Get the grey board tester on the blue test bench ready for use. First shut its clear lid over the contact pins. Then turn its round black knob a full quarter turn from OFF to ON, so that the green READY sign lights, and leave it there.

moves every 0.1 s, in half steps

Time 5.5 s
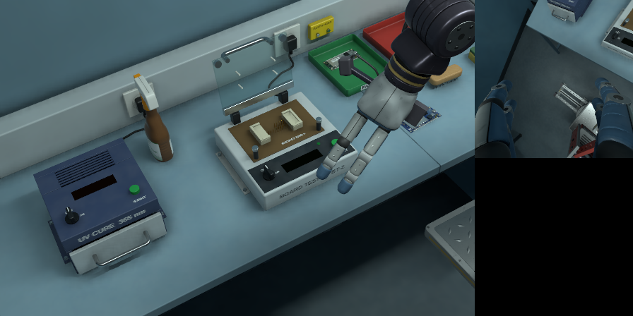C548 R531681411454588488541534585126t518426647i518574647m482574647r482426647e648623454

hold
R497504514502498498500
R493508533506494499500
R486514562513488497500
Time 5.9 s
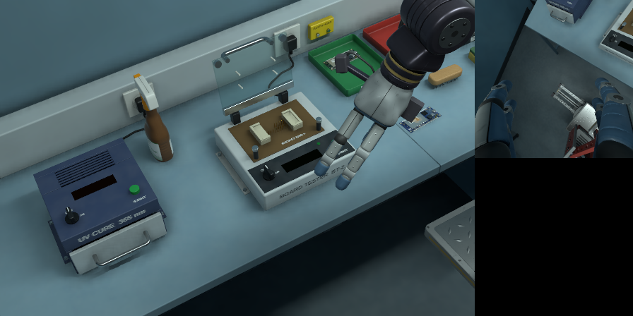C548 R530683416455588489539531587126t518426647i518574647m482574647r482426647e648623453

R482520588517482496500
R477524603521480497500
R478526606521480497500
R476528605524480495500
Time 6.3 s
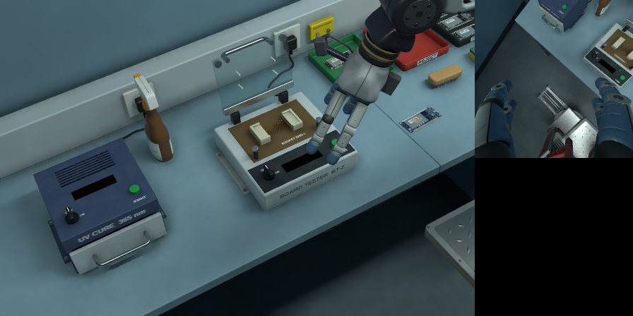C548 R526688437459591495527517595126t518426647i518574647m482574647r482426647e647623451

R476528607524480495500
R476526607524480495500
R476528607522480495500
R476528605521480497500
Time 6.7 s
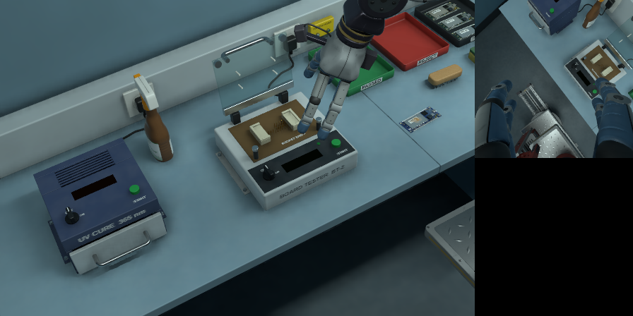C548 R522693459462593503513502599126t518426647i518574647m482574647r482426647e640622450

R476530605523480497500
R476530605523480497500
R474532605524480495500
R476532605524480495500
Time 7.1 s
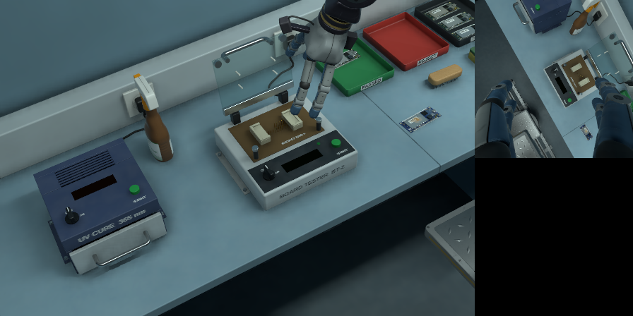C548 R517700481464592512498486599126t518426647i518574647m482574647r482426647e632623452

R475532603524480495500
R475534603523480497500
R473534603523480497500
R473536603523480497500
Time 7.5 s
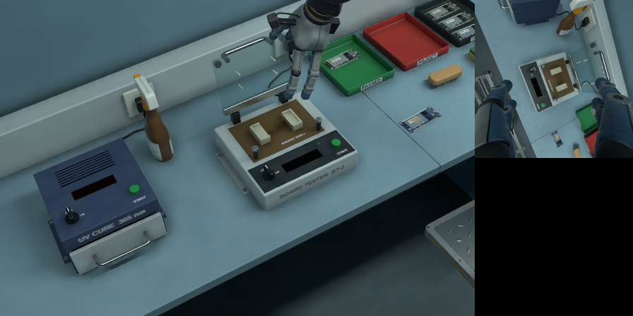C548 R512706502464591521483471594126t518426647i518574647m482574647r482426647e622624456

R473538603524480495500
R473540603524480495500
R471544600521480497500
R470546598521480497500
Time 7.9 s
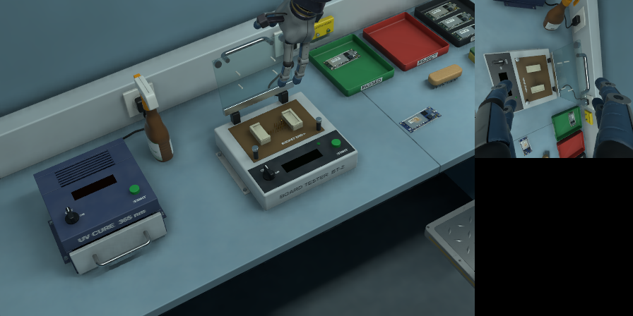C548 R507715523464588530469459586126t518426647i518574647m482574647r482426647e611627464

R468550595523480497500
R469552583519484498500
R472552570513490499500
R476544550
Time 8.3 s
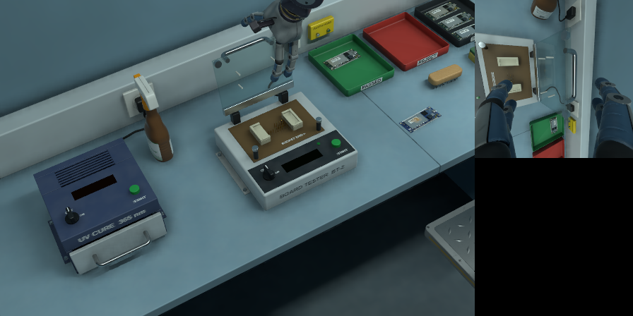C548 R501725540462586535460450577126t518426647i518574647m482574647r482426647e600632473

R480536532
R488524516
R494512507
hold
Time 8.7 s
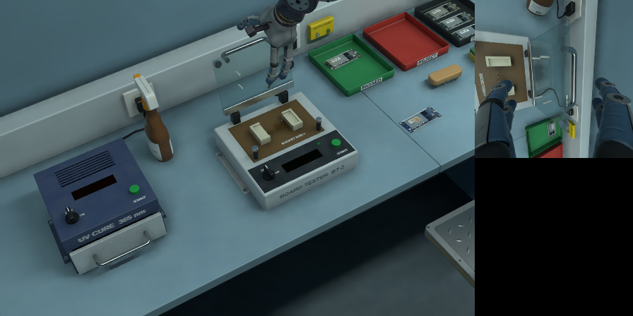C548 R499730543462585536460450577126t518426647i518574647m482574647r482426647e596635476

hold
R485510503500498500500t500502500i500498500m500498500r500502500
R472522504t500505500i500495500m500495500r500505500
R469538511t500508500i500492500m500492500r500508500
R476544515t500510500i500490500m500490500r500510500
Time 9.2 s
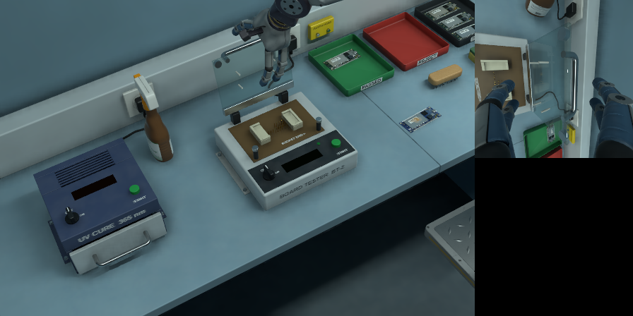C548 R495733544462585535459450576123t518430647i518570647m482570647r482430647e592638478

R482544514t500510500i500490500m500490500r500510500
R488538508t500508500i500490500m500490500r500510500
R497522497t500505500i500490500m500490500r500510500
R505508487t500505500i500490500m500490500r500510500
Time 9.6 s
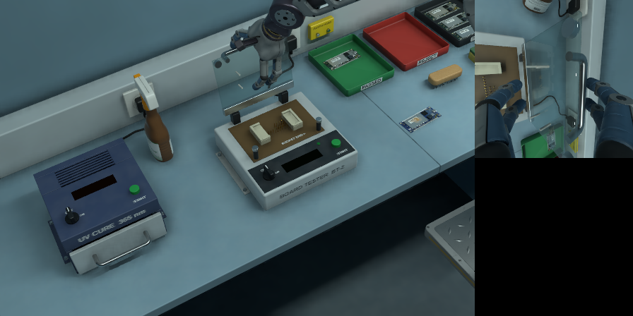C548 R492741546462585536459450576099t518443647i518558647m482556647r482445647e587641481

R514494472500502498500t500506500i500501500m500501500r500504500
R521488460501502494500t500507500r500504500
R529484445499502494500t500499500i500491501m500491501r500506500
R535484436499502494500t500510500i500470500m500470499r500524498
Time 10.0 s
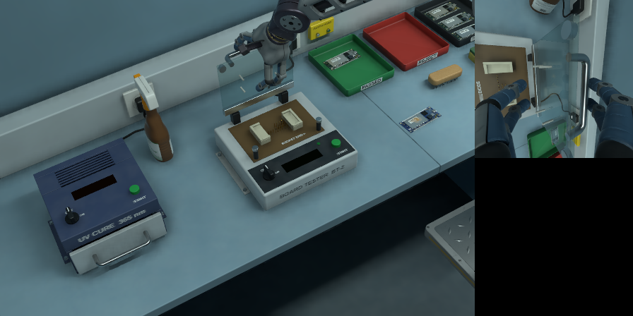C548 R495738539464586537459450577095t518449647i518561646m482559647r482452647e591638476

R541492429499504494500t500524498i500450494m500451493r500541491
R541502425502504492500t500534495i500444486m500446485r500547484
R541512425502504492500t500490500i500512500m500516501r500480502
R539514429502502492500t500480502i500528502m500533503r500473502
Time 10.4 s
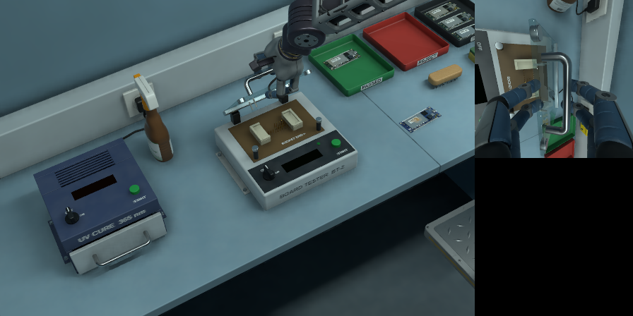C548 R503740525469587538459452578038t518470646i518524645m482521644r482473645e596634469

R536518432501502494500t500479500i500533500m500539501r500470500
R529536443501504494500t500494499i500521498m500523498r500488499
R525544450501504494500t500499500i500511498m500506499r500500499
R522548458499502494500i500503499m500494500r500504500
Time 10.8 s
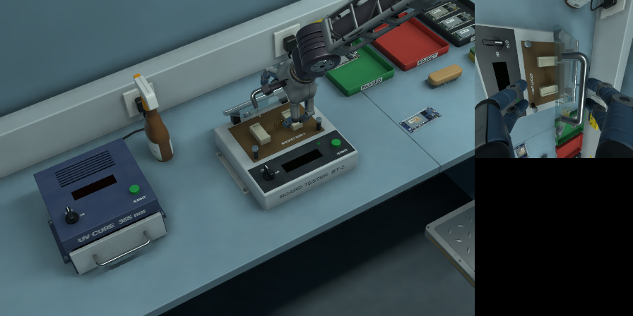C548 R510745513473588539459453578093t518451646i518560645m482559646r482449646e597632464

R518548467499502494500t500501500i500496500m500489501
R514544474i500490502m500489501
R511536480501502496500i500489502m500491501
R507532485m500492500
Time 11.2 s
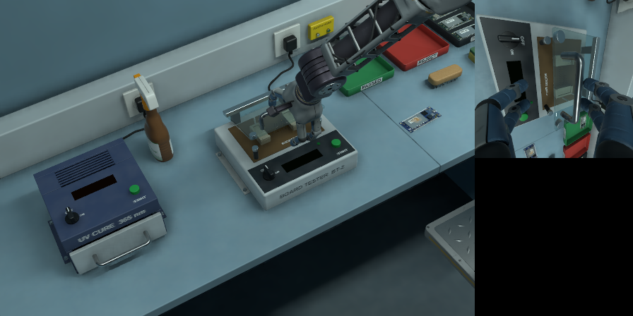C548 R513755507477589540458454578084t518452647i518552646m482549647r482451646e594634463

R505524489m500494500r500501500
R504520493500500498500
R503516495
R503514497500502498500m500502500
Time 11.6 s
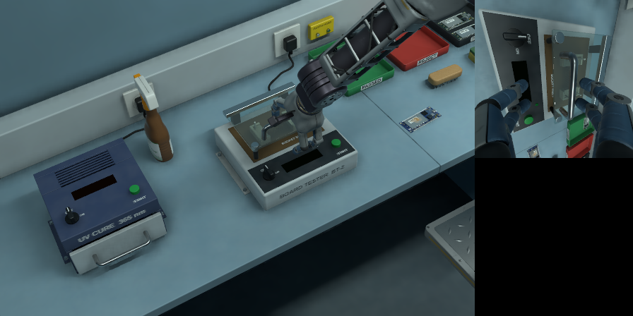C548 R514759505478589540458454578081t518452646i518549647m482544647r482452646e591635463

R502508498m500503500
Rm500502500
R500502500m500501500
hold
R500498500t500502500r500502500
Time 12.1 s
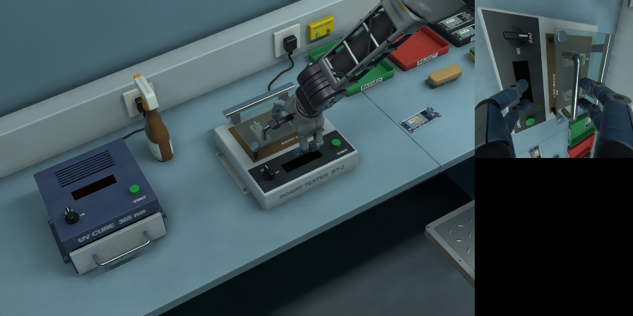C548 R514760505479589540458454579081t518452646i518549647m482549646r482452646e590635463

R498486500498496500500t500505500m500499500r500506500
R496474499498490498500t500508500r500509500
R495468497497480493500t500510500r500511500
R495470495496470489500t500510500r500511500
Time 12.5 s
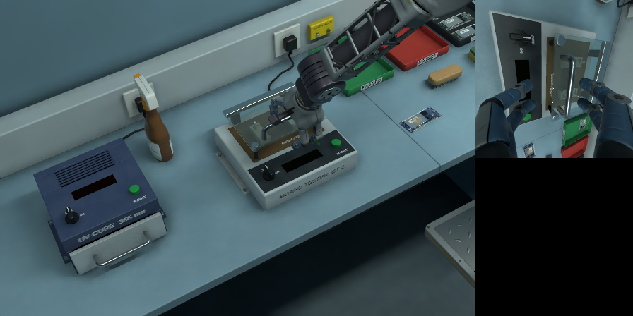C548 R513755504478590537449457575071t518462647i518549647m482548646r482462646e593634463

R494470492496464489500t500510500r500511500
R490472488496462489500t500510500r500512500
R487476485497462487500t500511500r500510500
R486480482495462487500t500508498i500485499m500484499r500511497
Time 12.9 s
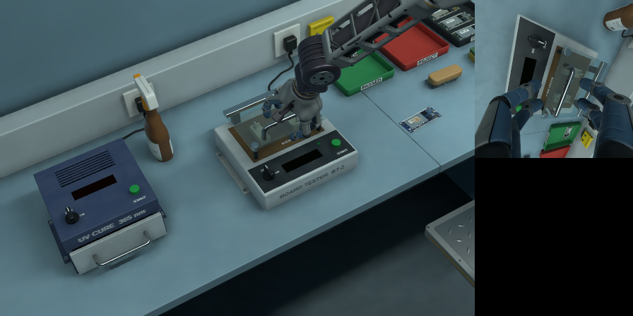C548 R511750502477593529428464559057t518475646i518548647m482547646r482475646e597632462

R484482482494462488500t500501500i500499500m500498500r500500501
R484484480496462489500t500501500i500499500m500498500r500500501
R482490478497462487500i500499500m500499500
R483496476497462487500i500493500m500493500r500501500
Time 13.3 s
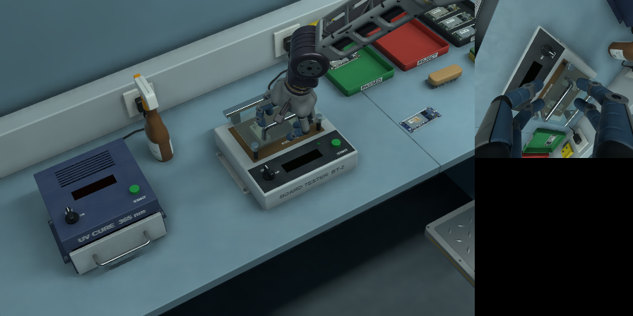C548 R508747497479596520412472539049t518477646i518542647m482541646r482476647e596632463

R481498477494462488500i500490500m500490500
R481500475494462488500i500489500m500489500
R482508478497462487500i500489500m500489500
R482512478497464487500i500489500m500490500
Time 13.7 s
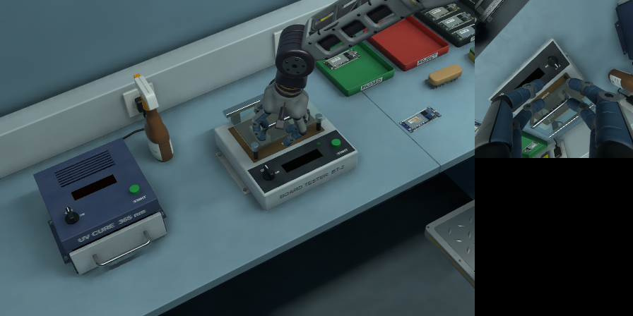C548 R504748492482598513403481514036t518477646i518529647m482528646r482477647e592634463

R482514480496464489500t500512497i500483496m500484496r500518494
R484518480494462488500t500500501i500499500m500500501r500501500
R486520482496462489500t500497501i500501501m500501501
R487524487496464489500i500503502m500503502
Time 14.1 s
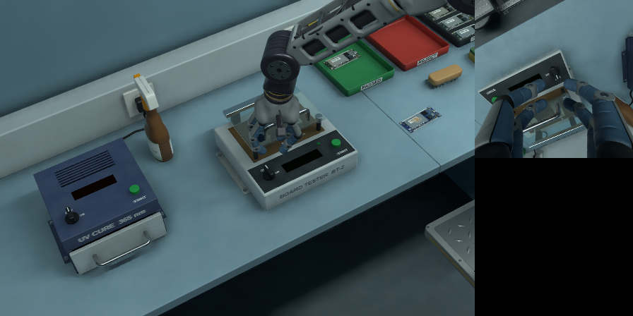C548 R501752488488599506401489489029t518478646i518524647m482523647r482480646e586638464

R488526489496464489500r500496501
R490528492495462487500i500499500
R490528492497462487500
R491530494496464489500
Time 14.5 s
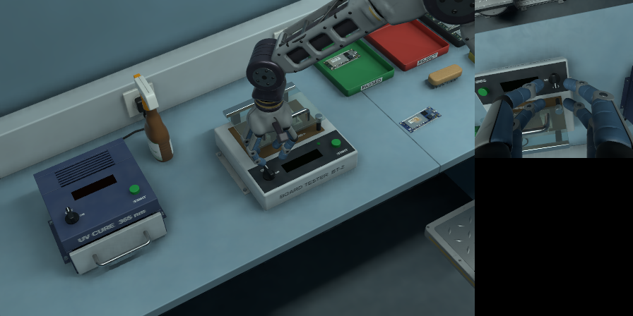C548 R499758486496600501407497464030t518477646i518523647m482523647r482478647e579642465

R493534496496472491500
R494534499497480493500
R496534499
R498528500
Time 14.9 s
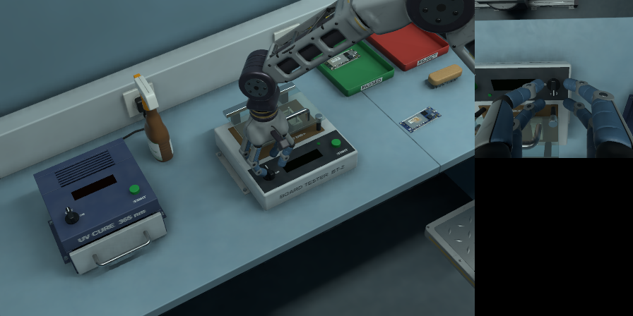C548 R498764486500600500412500453030t518477646i518523647m482523647r482478647e574647467

R498518502
hold
hold
hold
R502510502t500503500i500496500m500496500r500503500
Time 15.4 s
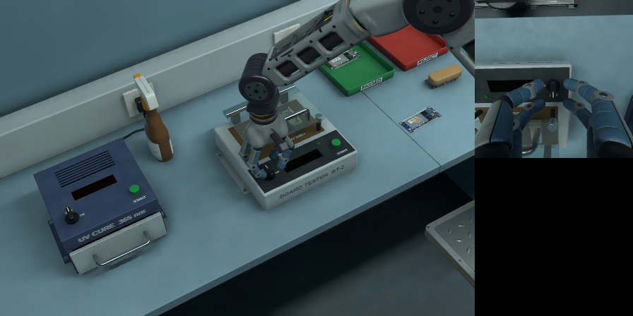C548 R498766486500600500412500453030t518477646i518523647m482523647r482478647e573648467

R501520504t500505500i500494500m500495500r500505500
R502526502m500494500r500505500
R500524500t500505500i500494500m500494500r500505500
R500518500t500505500i500494500m500494500r500505500
